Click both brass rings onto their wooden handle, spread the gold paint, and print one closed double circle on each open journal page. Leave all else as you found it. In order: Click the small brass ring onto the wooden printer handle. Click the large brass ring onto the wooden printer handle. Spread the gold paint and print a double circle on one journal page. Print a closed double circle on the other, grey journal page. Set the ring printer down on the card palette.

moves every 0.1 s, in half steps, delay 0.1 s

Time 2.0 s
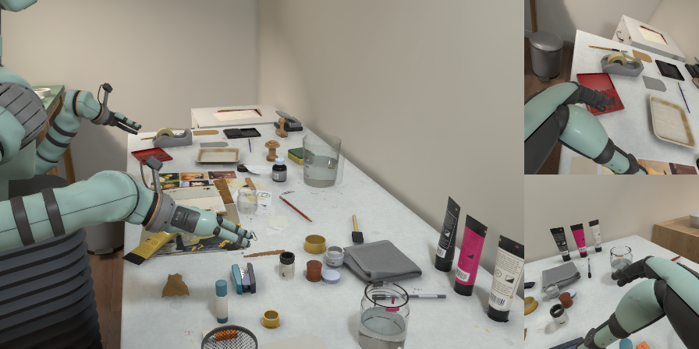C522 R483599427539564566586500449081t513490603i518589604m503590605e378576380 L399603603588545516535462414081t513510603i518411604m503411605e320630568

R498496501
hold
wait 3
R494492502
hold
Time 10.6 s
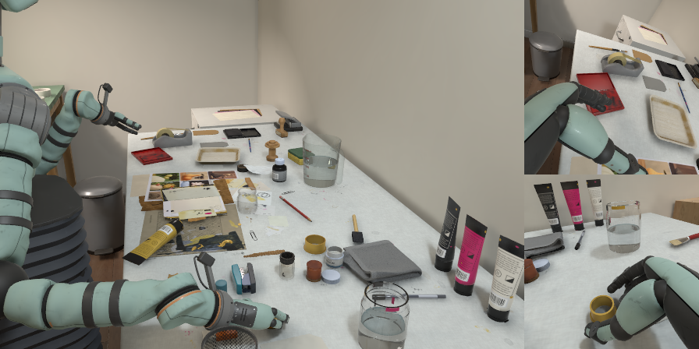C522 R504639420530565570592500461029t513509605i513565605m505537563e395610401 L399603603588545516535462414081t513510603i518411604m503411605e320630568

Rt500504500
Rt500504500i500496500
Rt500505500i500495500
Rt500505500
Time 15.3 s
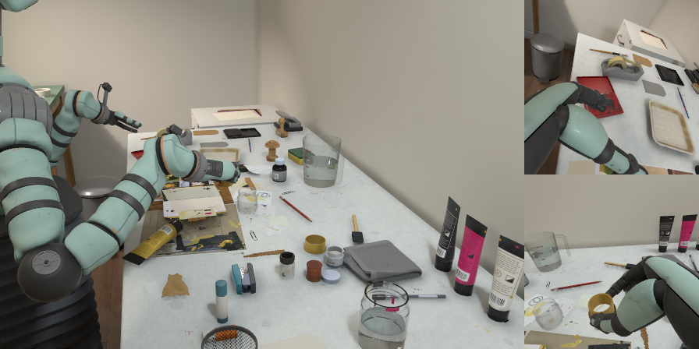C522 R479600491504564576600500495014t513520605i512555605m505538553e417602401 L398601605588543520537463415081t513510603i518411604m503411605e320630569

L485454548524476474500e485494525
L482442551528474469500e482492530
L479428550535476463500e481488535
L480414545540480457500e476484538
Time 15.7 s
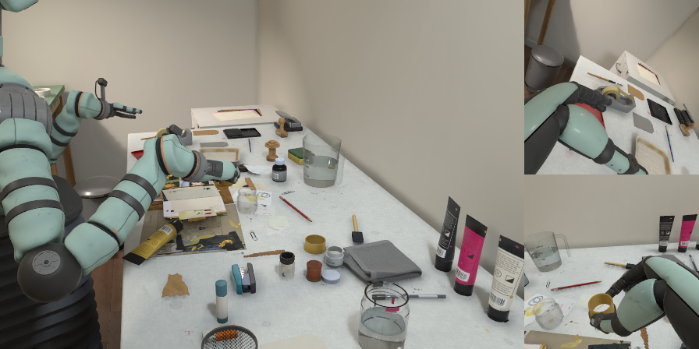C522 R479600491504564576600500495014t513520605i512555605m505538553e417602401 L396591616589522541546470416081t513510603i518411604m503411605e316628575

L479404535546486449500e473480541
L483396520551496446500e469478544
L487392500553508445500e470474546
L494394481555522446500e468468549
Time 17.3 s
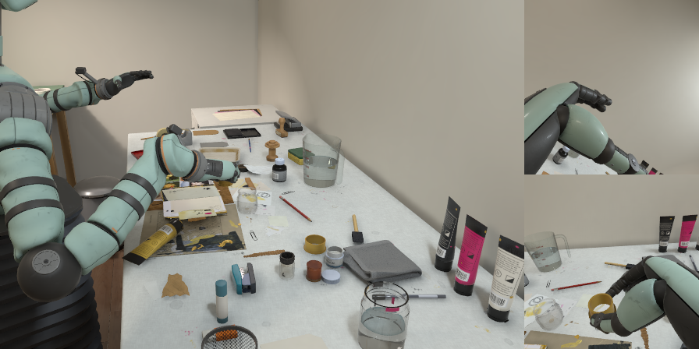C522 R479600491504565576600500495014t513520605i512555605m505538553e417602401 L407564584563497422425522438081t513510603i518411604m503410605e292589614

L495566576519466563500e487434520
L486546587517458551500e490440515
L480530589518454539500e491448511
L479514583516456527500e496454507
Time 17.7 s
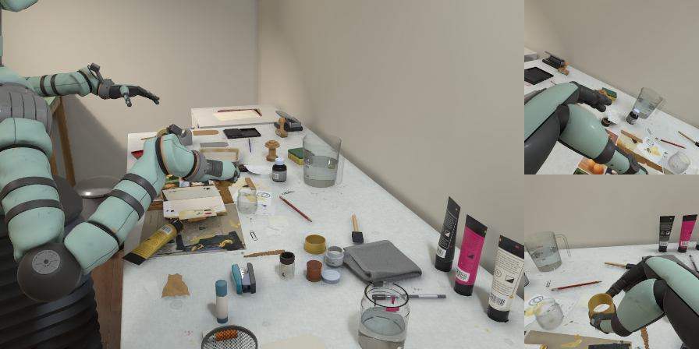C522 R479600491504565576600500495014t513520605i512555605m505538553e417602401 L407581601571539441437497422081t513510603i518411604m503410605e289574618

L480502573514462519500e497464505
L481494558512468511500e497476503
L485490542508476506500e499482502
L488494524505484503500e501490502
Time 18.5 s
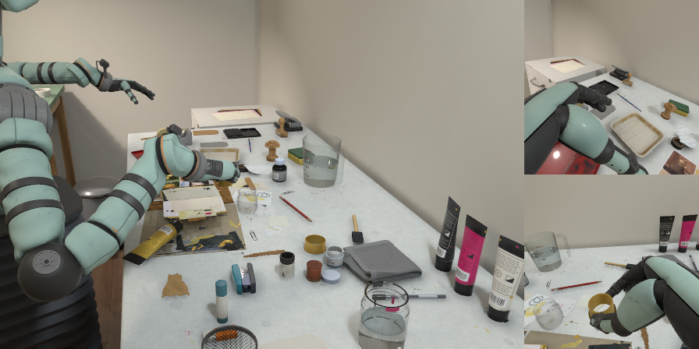C522 R479600491504565576600500495014t513520605i512555605m505538553e417602401 L402583622578557475469500405081t513510603i518411604m503410605e287564620

hold
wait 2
L498494499
hold
hold
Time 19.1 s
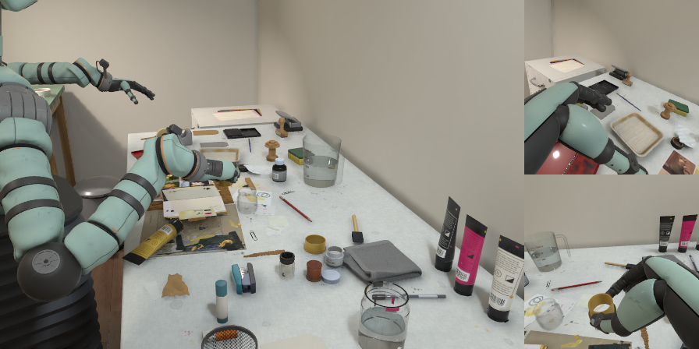C522 R479600491504565576600500495014t513520605i512555605m505538553e417602401 L402583622578557475469500405081t513510603i518411604m503410605e287564620

hold
Lm500502500
Li498500500m500517498
Li496500500m500540486
Li496500500m501547466
Li497500500m502532462
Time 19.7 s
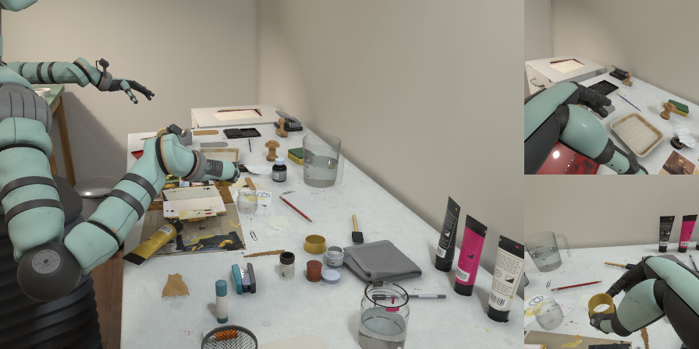C522 R479600491504565576600500495014t513520605i512555605m505538553e417602401 L402583622578557475469500405077t513510603i516411604m503431602e287564620

Lm501513473
hold
Lm500501496
hold
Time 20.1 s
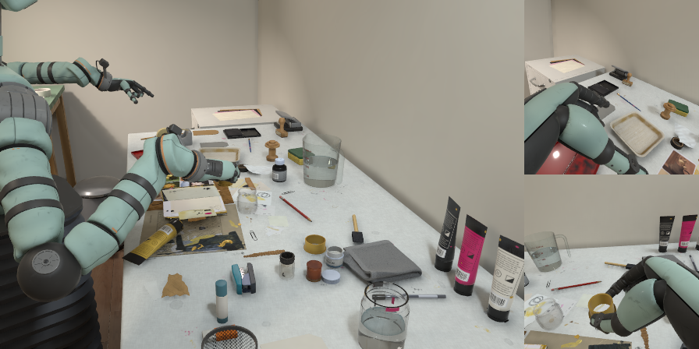C522 R479600491504565576600500495014t513520605i512555605m505538553e417602401 L402583622578557475469500405061t513510603i513411604m505464564e287564620

B500495495
B500484484
B500471470
L506492486502500501500 B499459457
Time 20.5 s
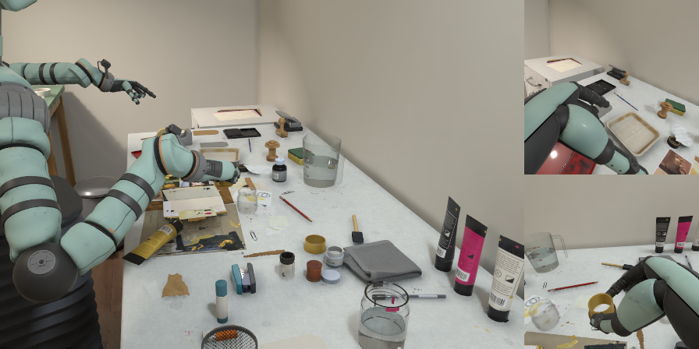C522 R480599487506565576600499493014t513520605i512555605m505538553e417602397 L405583620578556473467499406061t513511603i513411604m505464563e291564618

B498449447
B497443440
B497441438
B497442440
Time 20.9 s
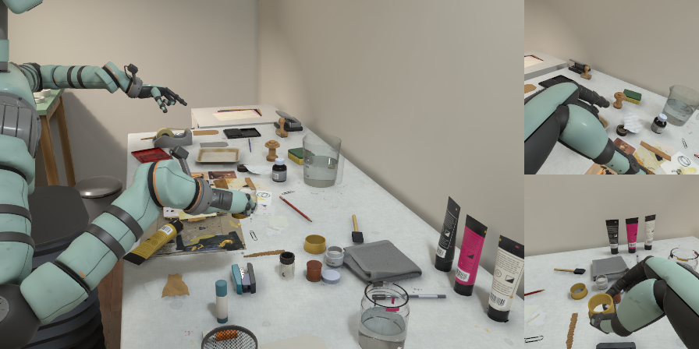C522 R490600446517565574597500477014t513520605i512555605m505538553e412602368 L437583588572557461453500412061t513511603i513411604m505464563e323563606

L495498504 B498447444
B498455452
B499466464
B500479478
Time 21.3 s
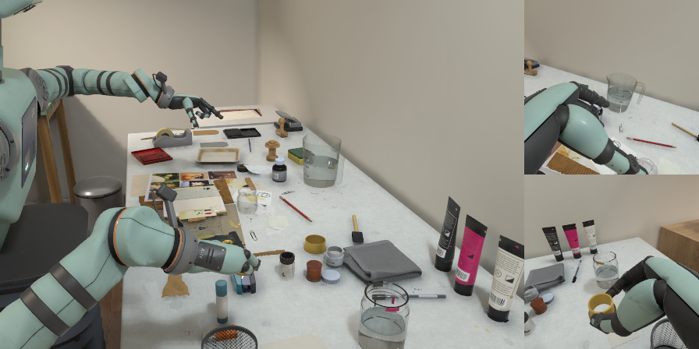C522 R492600396530564570592500460014t513520605i512555605m505538553e401602333 L467582546564558449438500422061t513511603i513411604m505464563e360563584

B500492491
hold
hold
hold
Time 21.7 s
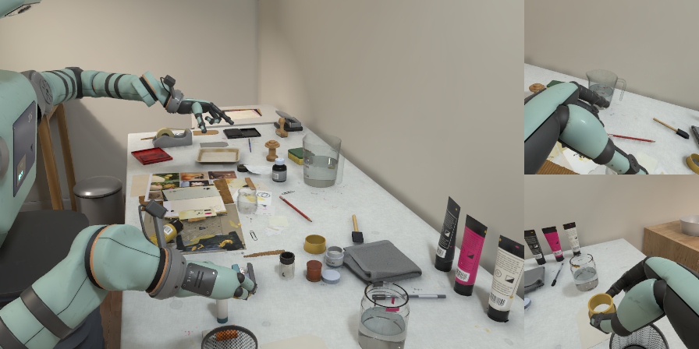C522 R492600390532565569591500458014t513520605i512555605m505538553e400602331 L470583541563557447435500424061t513511603i513411604m505464563e362563582

hold
hold
hold
hold
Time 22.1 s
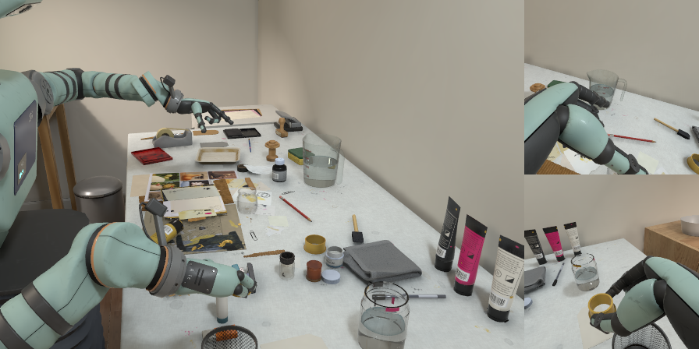C522 R492600390532564569591500458014t513520605i512555605m505538553e400602331 L470582540563557447435500424061t513511603i513411604m505464563e363563582

L498498501
L508498491500502500500t500495501i500504501
L520498482500504500500
L533502470502506501500t500495501i500505501
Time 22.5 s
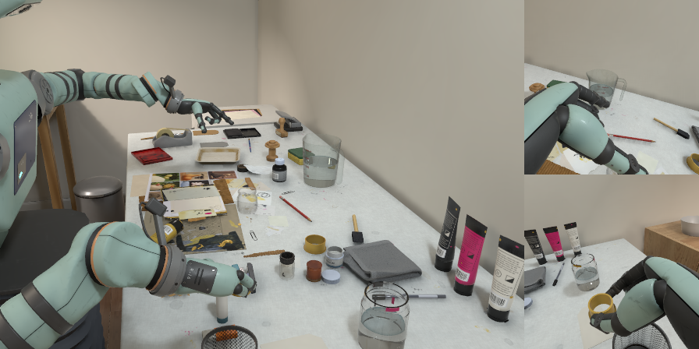C522 R492600391532565569591500458014t513520605i512555605m505538553e400602331 L471583540562557447435500424059t513509604i513412604m505464563e364565582

L546512459502508501500
L558526450502510501500
L563538444502512501500
L565548444502512501500
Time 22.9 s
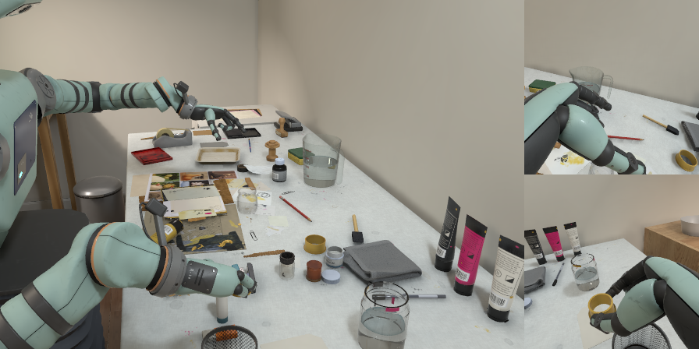C522 R492600391532565569591500458014t513520605i512555605m505538553e400602331 L481586531558559444431500428052t513505605i513417605m505464563e378574579

L563556444502512501500
L561558445502510499500
L561558445502510499500
L561560447501512502500
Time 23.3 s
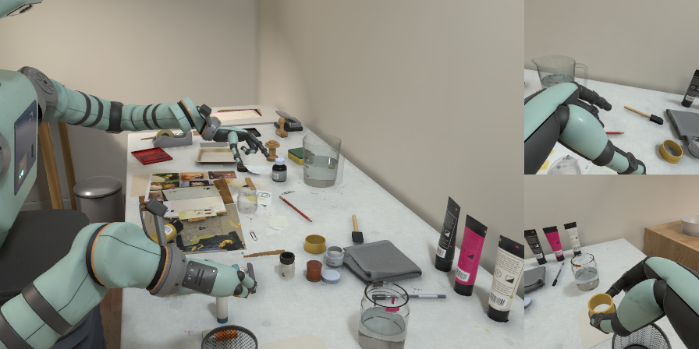C522 R492600391532565569591500458014t513520605i512555605m505538553e400602331 L496599519552561440424501435051t513504605i513417605m505464563e394587570

L562560449501512502500e558524450
L561560447502510501500e559518445
L561560447502510501500e558516441
L562560449502510499500e559512437
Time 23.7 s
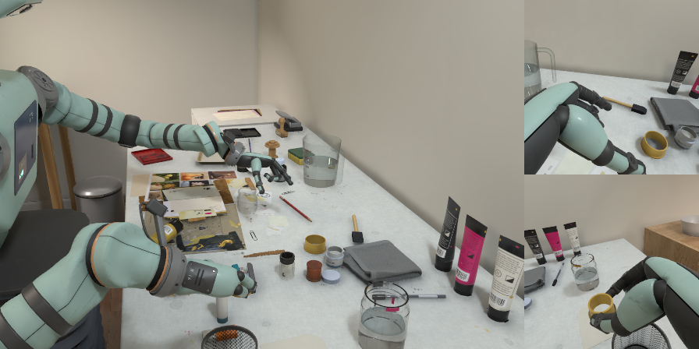C522 R492600391532565569591500458014t513520605i512555605m505538553e400602331 L511614505545563436418500443051t513504605i513417605m505464563e410593555

L561558451502510499500
L554552455502508501500
L545542462502506501500
L532530474500506500500
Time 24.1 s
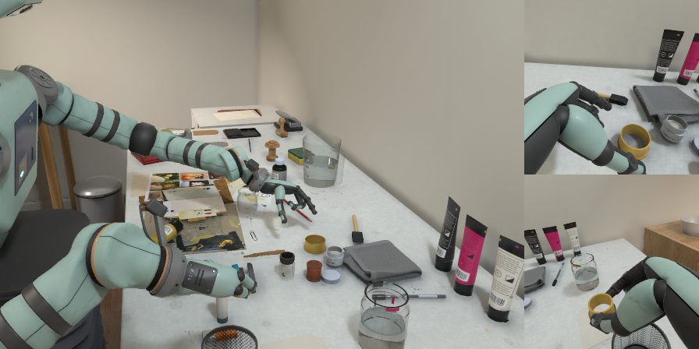C522 R492600390532565569591500458014t513520605i512555605m505538553e400602331 L523626495539564434414500449051t513504605i513417605m505464563e419594545

L519518486
L507506496500500500500
L500500500
hold
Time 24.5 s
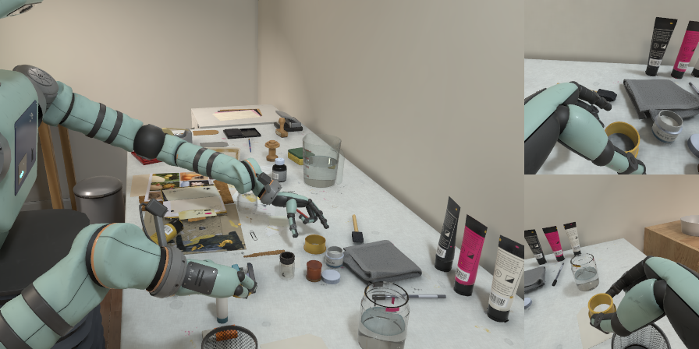C522 R492600390532565569591500458014t513520605i512555605m505538553e400602331 L529631490537564433413500452051t513504605i513417605m505464563e424593538

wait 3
L497498503
hold
L497496503
hold
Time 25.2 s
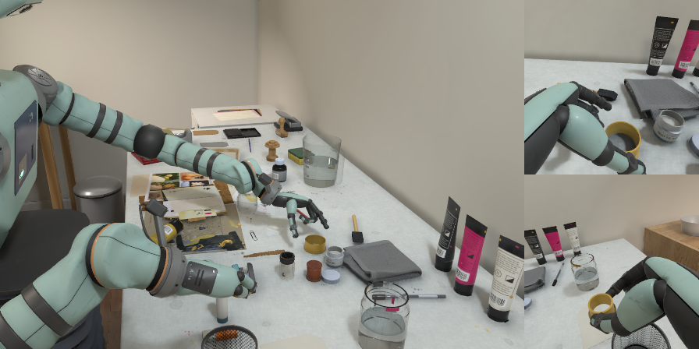C522 R492600390532564569591500458014t513520605i512555605m505538553e400602331 L529631490537564433413500451051t513504605i513417605m505464563e424593538

hold
hold
L499502498t500495500i500505500
L501508498
L504514499t500496500i500505500
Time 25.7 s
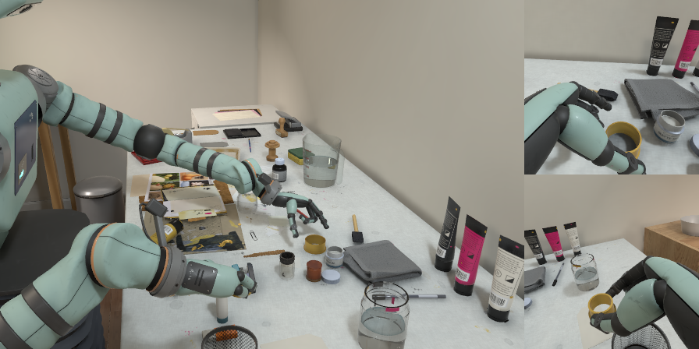C522 R492600390532564569591500458014t513520605i512555605m505538553e400602331 L529632490537564433413500451049t513503605i513419605m505464563e424593537

L505518496t500496500i500505500
L505518496t500496500i500505500
L501516498t500496500i500505500
L498510499t500497500i500505500
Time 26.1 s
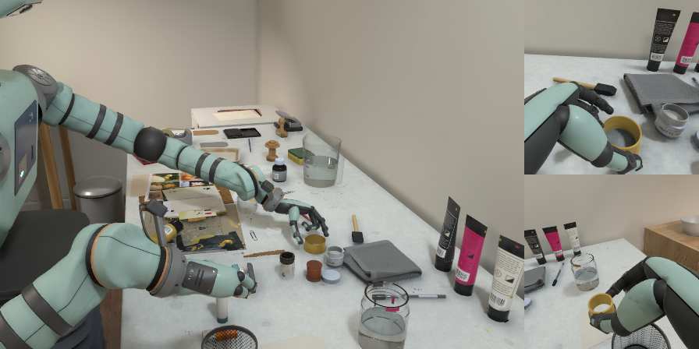C522 R492600390532565569591500458014t513520605i512555605m505538553e400602331 L531637489537564433413500451039t513497605i513427605m505464563e426594533

L498506499t500497500i500505500
L498502501t500497500i500505500
Lt500497500i499500500
Lt500497500
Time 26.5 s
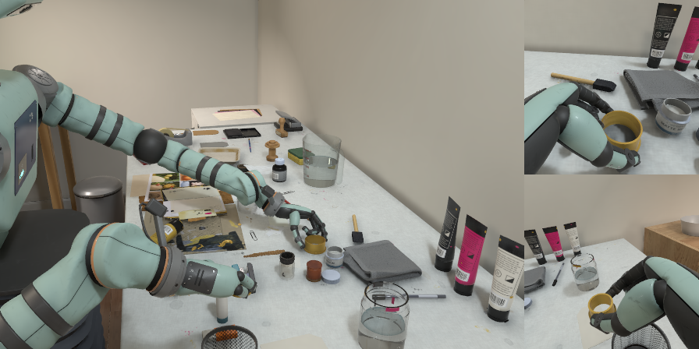C522 R492600390532565569591500458014t513520605i512555605m505538553e400602331 L531638489537564433413500451034t513494605i513431605m505464563e426594532

Lt500496500
Lt500496500i500499500
Lt500501500
Lt500495500i501506500m500500499
Lt501487498i502515498m500500498
Lt501479496i502521496m501500497
L496490501
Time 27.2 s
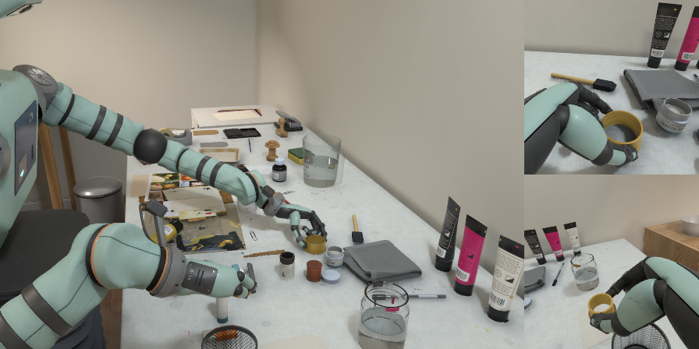C522 R492600390532564569591500458014t513520605i512555605m505538553e400602331 L531638489537564433413500451028t513489605i513433605m505464561e426594532

L496484501t501478496i502521496m500500497
L492472500
L486462502m500500497
L476450503
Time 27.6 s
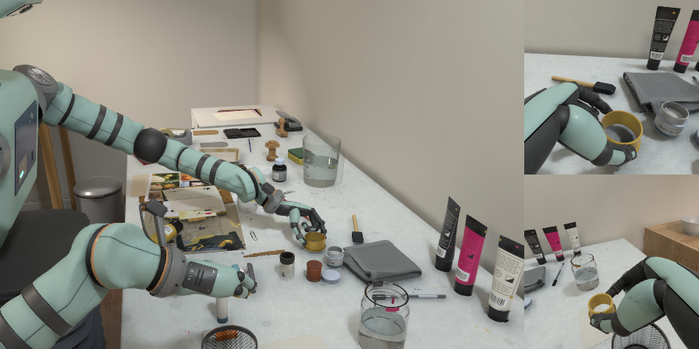C522 R492600390532564569591500458014t513520605i512555605m505538553e400602331 L530636489537564433413500451027t512488604i513433605m505464558e426594534

L466442504e481494543
L454436505t503479496m500500497e477492549
L446436507e473492550
L450440506
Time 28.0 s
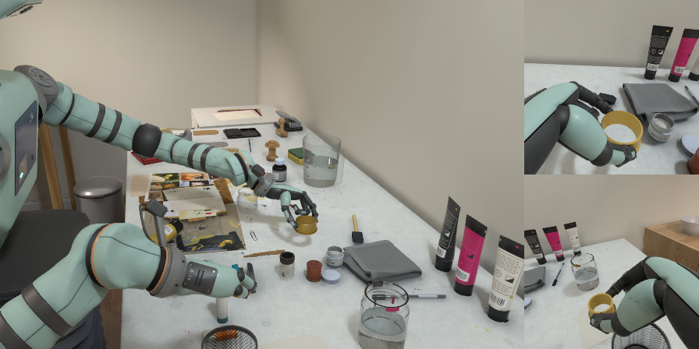C522 R492600390532564569591500458014t513520605i512555605m505538553e400602331 L522622490538564433413500451027t513488605i513433605m505464555e419593546

L456450505
L468464503m500499499
L480476502
L490486501
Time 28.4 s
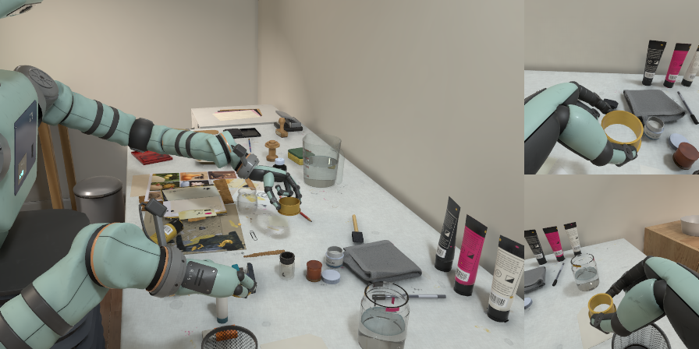C522 R492600391532564569591500458014t513520605i512555605m505538553e400602331 L514613491538564433413500451028t513488605i513434605m505463553e416592551

L494494502
hold
hold
L498496501
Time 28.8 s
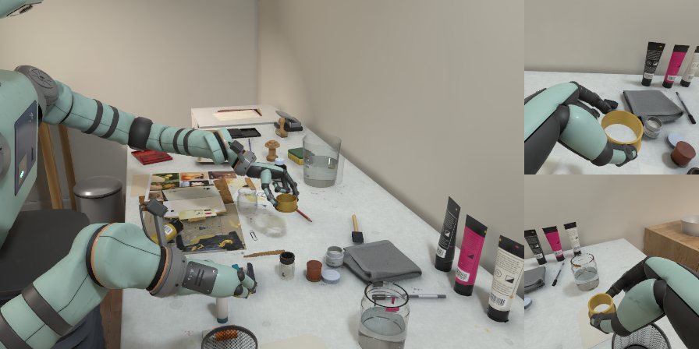C522 R492600390532564569591500458014t513520605i512555605m505538553e400602331 L513612491537564433413500451028t513488605i513434605m505463553e415592552

B500504500
B501510500
B501517500
B501525500
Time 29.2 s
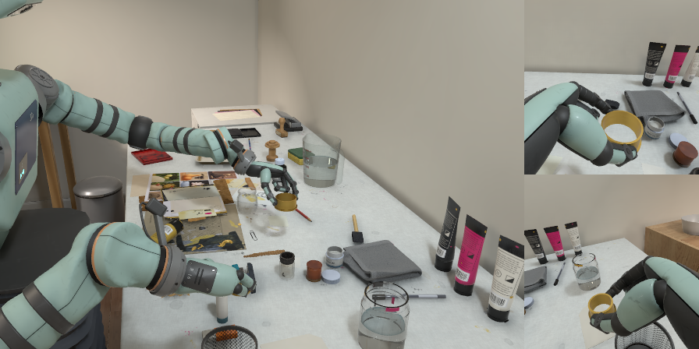C522 R491600393532564569591500458014t513520605i512555605m505538553e400602333 L513612493537565433413500451028t513488605i513434605m505463553e415592554

B502532500
B503538500
B503544500
B503549500
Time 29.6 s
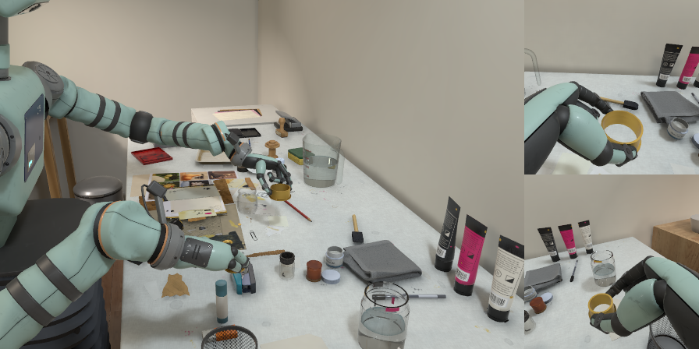C522 R488600408532564569591500458014t513520605i512555605m505538553e397602346 L510612509537564433413500451028t513488605i513434605m505463553e412592567

B503554500
B504559501
B504563501
B504566500
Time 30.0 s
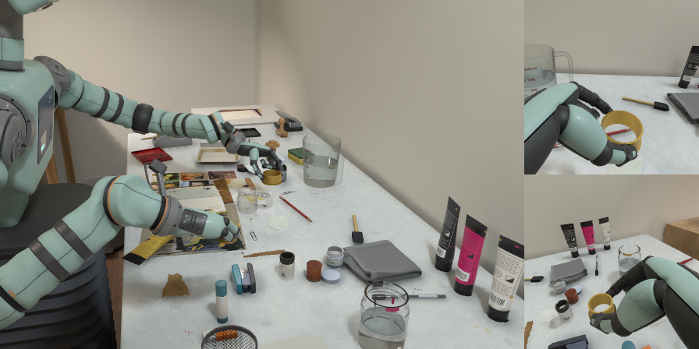C522 R483600433532564569591500458014t513520605i512555605m505538553e392602370 L505612533537564433413500451028t513488605i513434605m505463553e407592591

B504568500
B504569500
B505570500
B505570501
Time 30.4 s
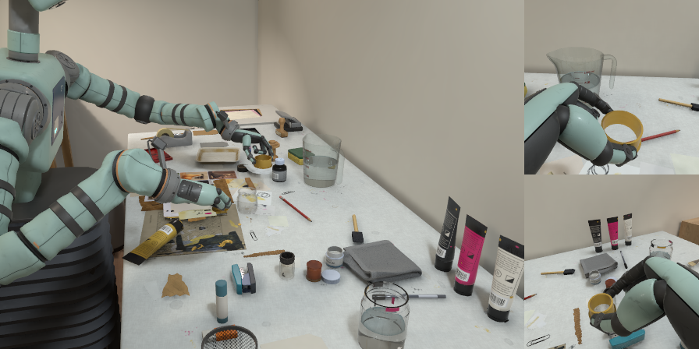C522 R477600463532565569591500458014t513520605i512555605m505538553e386602399 L499612563537564433413500451028t513488605i513434605m505463553e401592620

B504570501
B504568500
B504566500
B504563500
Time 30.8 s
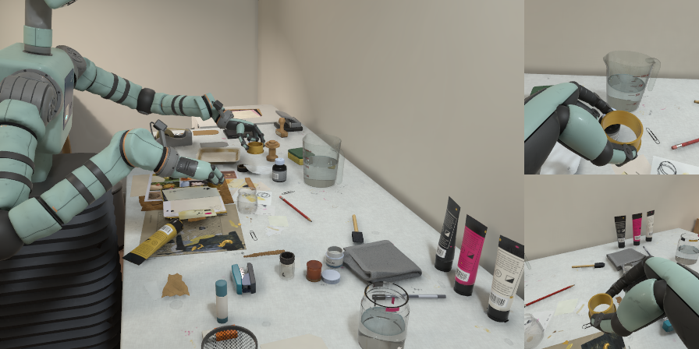C522 R471600493532565569591500458014t513520605i512555605m505538553e381602430 L493612594537564433413500451028t513488605i513434605m505463553e395592650

B504559500
B504555501
B503550501
B502545500
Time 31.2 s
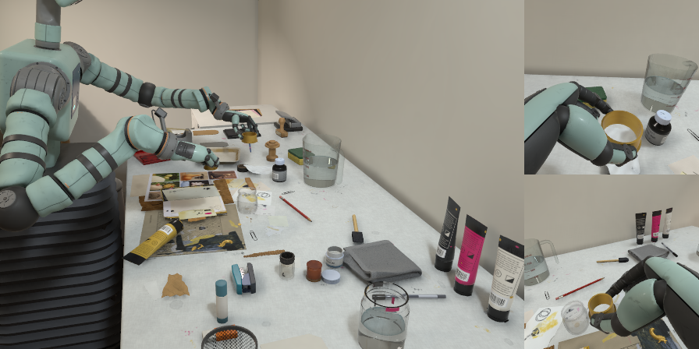C522 R467600519532565569591500458014t513520605i512555605m505538553e375602456 L487612620538564433413500451028t513488605i513434605m505463553e390592677

B502539500
B502532500
B502525500
B501519500
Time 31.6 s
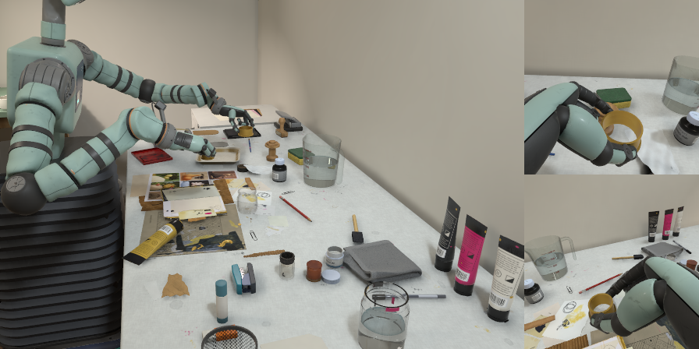C522 R463600535532565569591500458014t513520605i512555605m505538553e372602473 L484612636538564433413500451028t513488605i513434605m505463553e386592694

B501512500
hold
hold
hold
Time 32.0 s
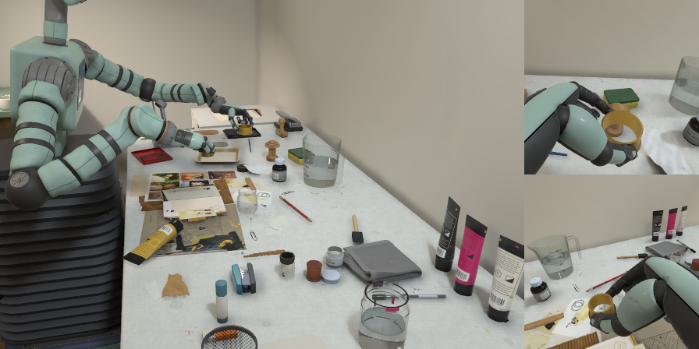C522 R462600540532565569591500458014t513520605i512555605m505538553e371602479 L483612640538564433413500451028t513488605i513434605m505463553e385592700

R502492508 L493490504
R510486526500498500500 L488484516
R518482547500494500500 L481478528
R526478561500494500500 L473470537t503478496i501521496
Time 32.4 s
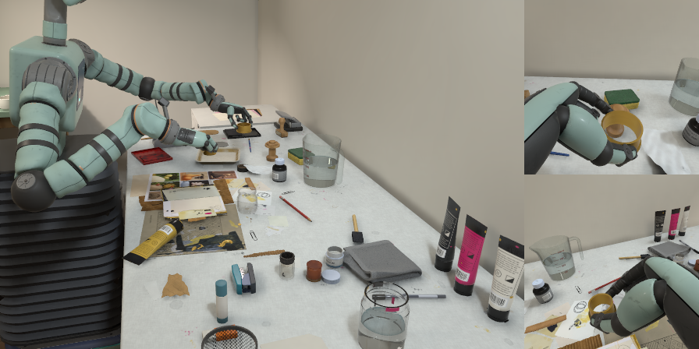C522 R464598542531564570591500459014t513520605i512555605m505538553e374602479 L482610641538564433413500451028t513488605i513434605m505463553e384591701

R532478574500492500500 L467462543
R537482585500490500500 L463458546
R541486590501492498500 L465462546
R542492594501492498500 L470472540
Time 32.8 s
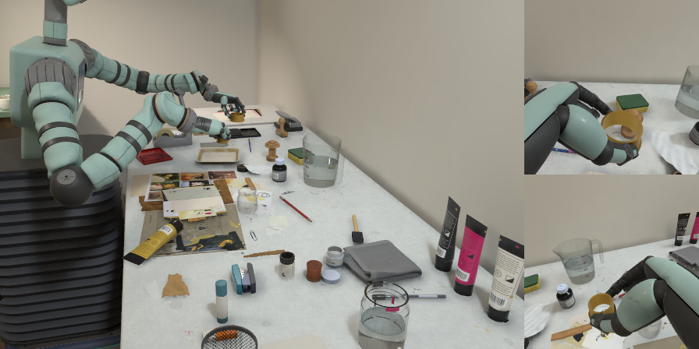C522 R472595560527565572594500465014t513520605i512555605m505538553e392602485 L475603651538564433413500451028t515488605i512433605m505463553e378586710

R542496594500490500500 L477480530
R542500592500490500500 L485488519
R541508590502492499500 L490494509t500479496
R540514588502492499500
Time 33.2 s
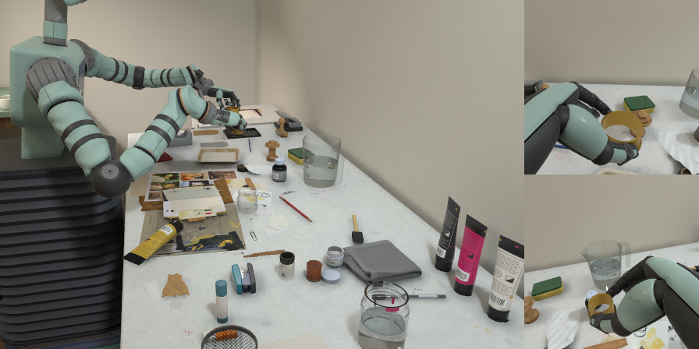C522 R482596580522564573596500471014t513520605i512555605m505538553e409604500 L471600657538564433413500451028t515488605i512433605m505463553e373583715

R538522589502492499500
R538530589502492499500
R540534586501492498500
R540536586501492498500 Lt499479496
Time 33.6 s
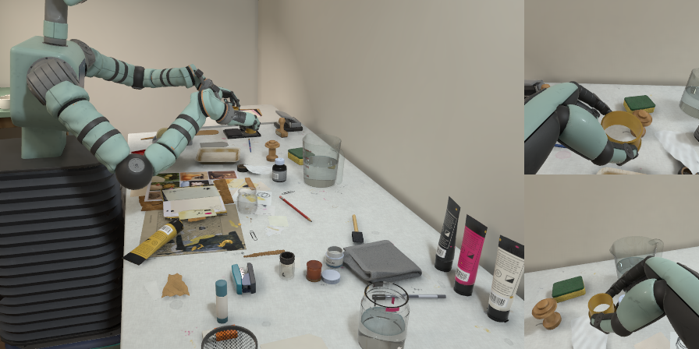C522 R491602600517564575597500478014t513520605i512555605m505538553e419606517 L471600657538564433413500451028t514488605i512433605m505463553e372582716

R537536585500494500500
R537536585500494500500t502517495
R540536586502492499500
R539536582502492499500
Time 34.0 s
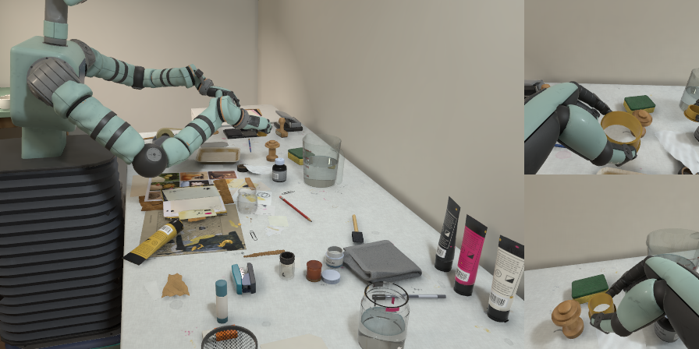C522 R502611622512564576599500484014t513520604i512556605m505538553e426603538 L471600657538564433413500451028t513488605i512433605m505463553e372582716

R532530574502494499500
R527526563
R519518544499498498500
R510510526499498498500
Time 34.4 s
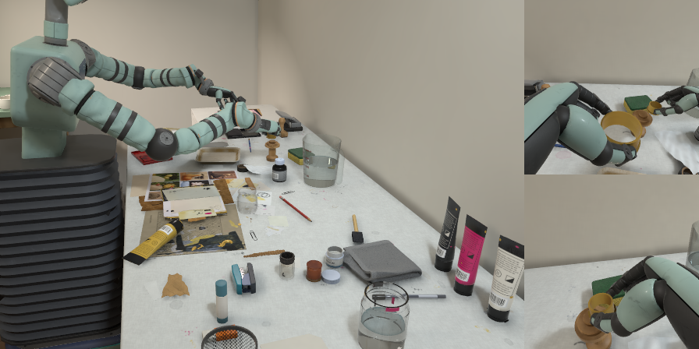C522 R508617636510563577599500487014t513520604i512556605m505538553e429598549 L471600657538564433413500451028t513488605i512433605m505463553e372582716

R503504512
hold
hold
hold
hold
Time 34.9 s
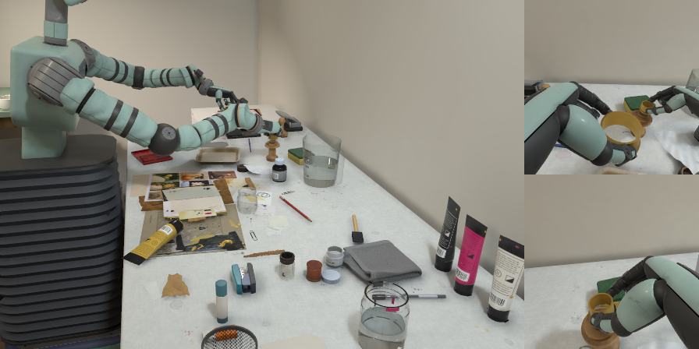C522 R509618638509564577599500488014t513520604i512556605m505538553e429596554 L471600657538564433413500451028t513488605i512433605m505463553e372582716

R496500499502500499500
R494504502501500498500
R495508504501500496500
R494510502
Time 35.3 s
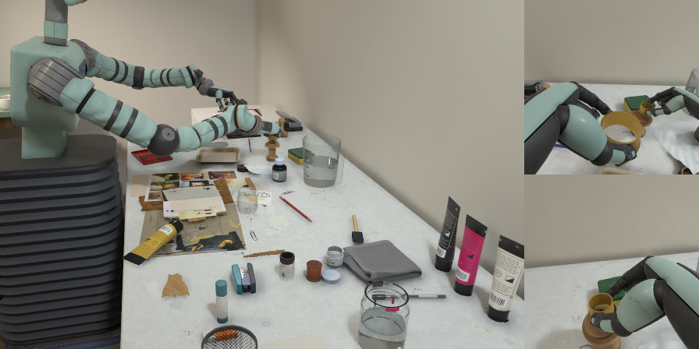C522 R509620639510563577599499488014t513520604i512556605m505538553e429597554 L471600657538564433413500451028t513488605i512433605m505463553e372582716

R496510499
R498508499
R498506499
R498502499
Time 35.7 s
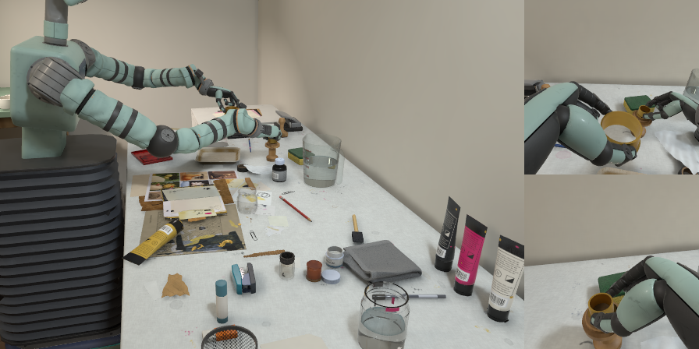C522 R508623639511563577599498488014t513520604i512556605m505538553e428598555 L471600657538564433413500451028t513488605i512433605m505463553e372582716

hold
hold
R498502499499500498500t500508498i501492498
R498506499499500496500t499500500i500499500
R498512499498500494500t499500500i500499500
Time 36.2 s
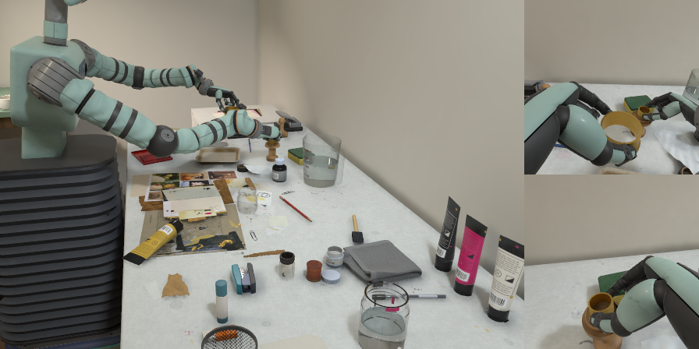C522 R508623639511563577599497488015t514520604i512556605m505538553e428598555 L471600657538564433413500451028t513488605i512433605m505463553e372582716

R498516499500500494500t499501500i500499500 L499496498
R498518501500500494500
R498522501498500494500 Lt500479496i504522496
R498522501t497504499i500497499m500499509
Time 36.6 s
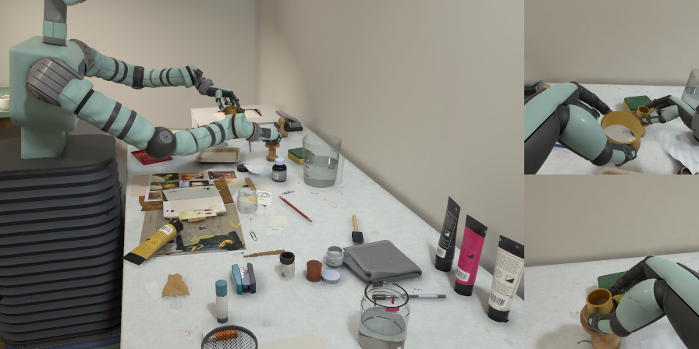C522 R508625639515562577599491488017t515518605i513557605m505538553e426600556 L470599657538564433413500451028t512488605i512433605m505463553e372582716

Rt497509498i500492498m500499508
R501514502497500505500t497508499m500499505
R500504500498500509500
R500494500499500511500
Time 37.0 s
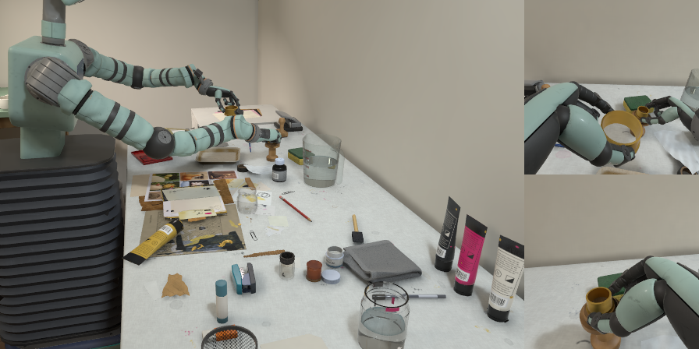C522 R508625639515562577599491488016t516518604i514557605m505537560e427600556 L470600657538564433413500451027t510488604i514433606m505463553e373583715

R499482498499500511500
R497476497t499510498 Lt504479496i501522495
R497476497t500510498i501491498m500500499e509486495
R497484497t502511498i502490498m500500498
